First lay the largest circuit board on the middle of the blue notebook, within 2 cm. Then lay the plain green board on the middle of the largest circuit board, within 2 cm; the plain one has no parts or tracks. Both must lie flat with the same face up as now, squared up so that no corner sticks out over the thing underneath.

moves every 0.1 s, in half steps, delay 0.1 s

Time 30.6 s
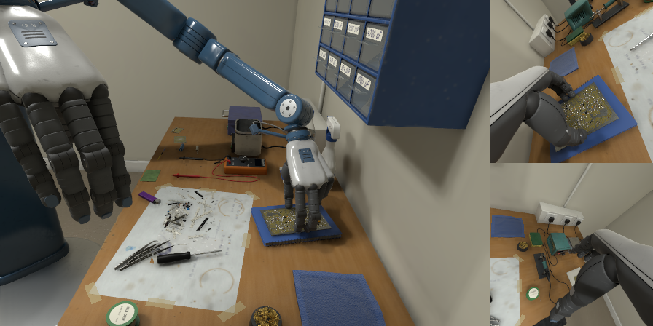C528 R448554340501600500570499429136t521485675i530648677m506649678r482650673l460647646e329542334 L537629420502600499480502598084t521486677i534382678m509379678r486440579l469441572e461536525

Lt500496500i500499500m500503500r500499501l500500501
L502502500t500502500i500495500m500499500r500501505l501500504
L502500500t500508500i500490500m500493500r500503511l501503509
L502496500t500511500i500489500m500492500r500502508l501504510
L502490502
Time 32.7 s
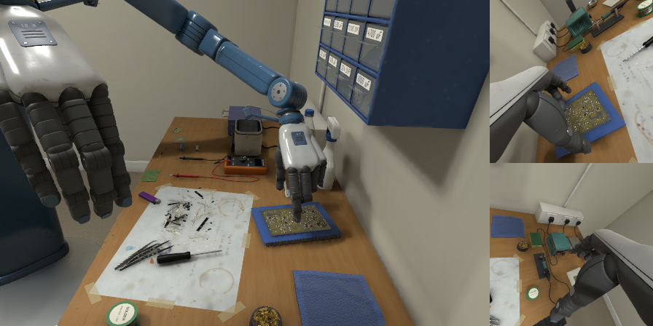C528 R448554340501600500570499429136t521485675i530648677m506649678r482650673l460647646e329542334 L531619423503600499480502598095t521511676i525358678m507431635r486443594l470445584e461531535

Lm500502491
Lm500500493
hold
L494502505500498500500t500492502i500502501
L477498514500492502500t500488502i500506502
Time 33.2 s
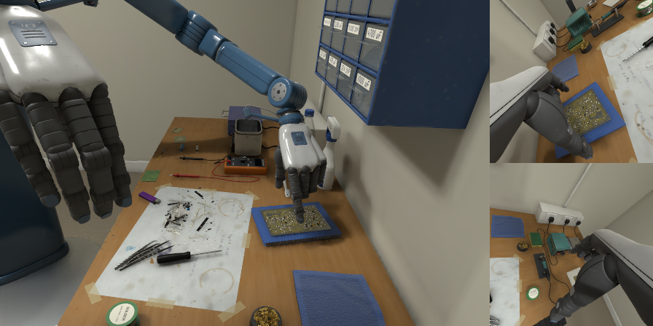C528 R448554340501600500570499429136t521485675i530648677m506649678r482650673l460647646e329542334 L531619423503600499480502598099t521516675i521352676m509438606r486443594l470445584e461531535

L455496527500484502500t500486501i500509501
L432492541500476502500t500488500i500510501
L415490547498470502500t500490500i500510500
L409488550498468502500t500491500i500509500
L409492548498470504500t500490500i500510500
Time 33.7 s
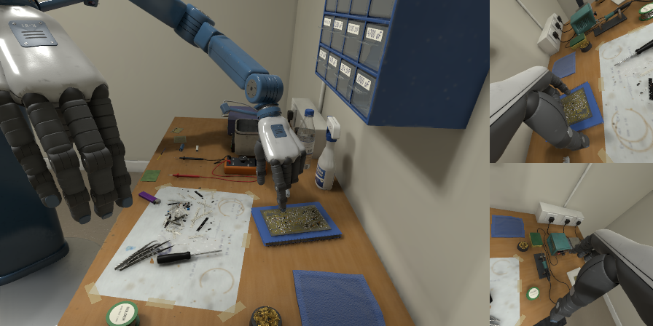C528 R448554340501600500570500429136t521485675i530648677m506649678r482650673l460647646e329542334 L517617431502600499463501593074t521497677i522365678m509438605r486443594l470445584e457526552

L412496546500470504500t500490500i500510500
L416496545502470504500t500490500i500511500e474470557
L416498545502472504500t500491498i500511500e489452549
L417498547500472504500t500492494i500511496e493448545
L413502550500470504500t500491487i500511490e480470542
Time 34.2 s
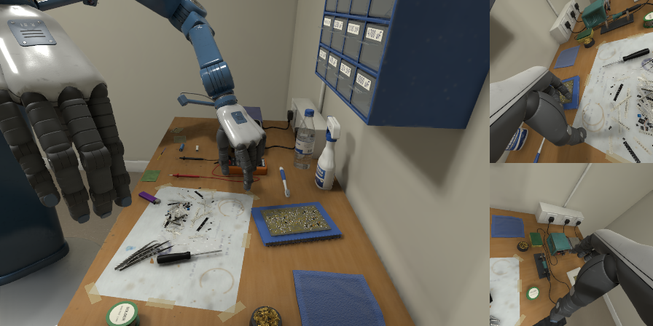C528 R448554340501600500570499429136t521485675i530648677m506649678r482650673l460647646e329542334 L494614443501600498439502579050t521482676i522382678m509438605r486443594l470445584e449517570

L413500548500470504500t501492484i501510484
L411502550502470504500t500497492i500504491
L409504552502468504500t501497493i501503491
L405508554502466504500t501496495i501504493
L405512554502466504500t500498496i500502496
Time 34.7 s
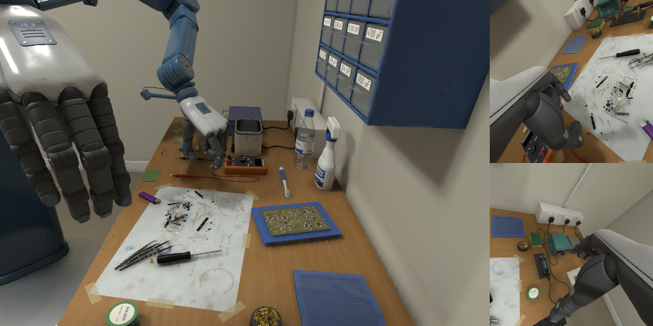C528 R448554340501600500570499429136t521485675i530648677m506649678r482650673l460647646e329542334 L469613456500600496419502558033t522471661i522396663m509438605r486443594l470445584e439513582

L405514554502466502500t500500499e425536532
L405518554502466502500
L407524554502466502500
L407534554502466504500e394550523
L411544550502472504500e395544519
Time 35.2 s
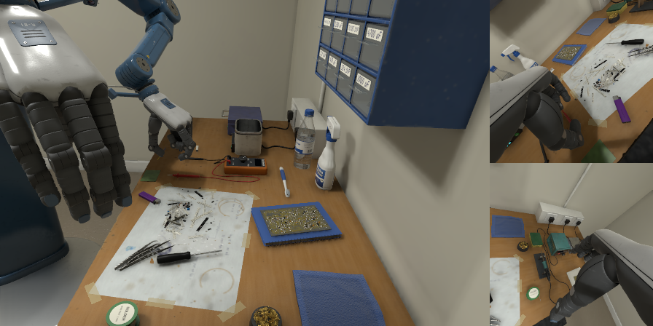C528 R448554340501600500570499429136t521485675i530648677m506649678r482650673l460647646e329542334 L444615470500600494405501531030t523469657i523398659m509438605r486443594l470445584e418522591

L420558545502480502500e403536514
L440566537502488502500e422530508
L466562522e450524499
L487546509e474518497
L500522502e490510497
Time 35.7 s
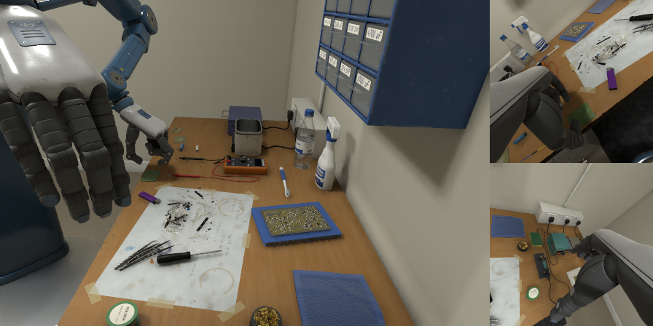C528 R447554340501600500570499429136t521485675i530648677m506649678r482650673l460647646e329542334 L425628480499600494401500515030t523469657i523398659m509438605r486443594l470445584e397529595

Le496504498
L502502502500500500500
hold
hold
L502504498
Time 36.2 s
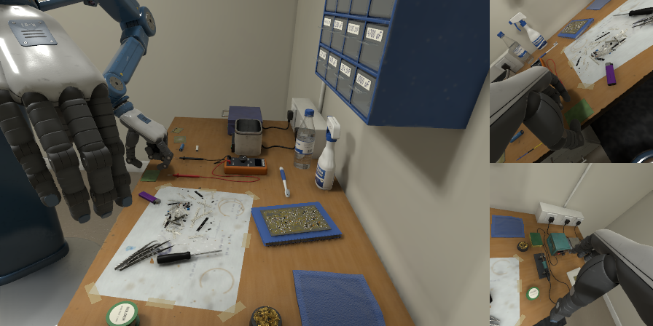C528 R448554340501600500570499429136t521485675i530648677m506649678r482650673l460647646e329542334 L425631480499600494401500515030t523469657i523398659m509438605r486443594l470445584e396530594

L504510498500498500500
L504512498
L502514498500498500500
L502514498
L504514496500498502500
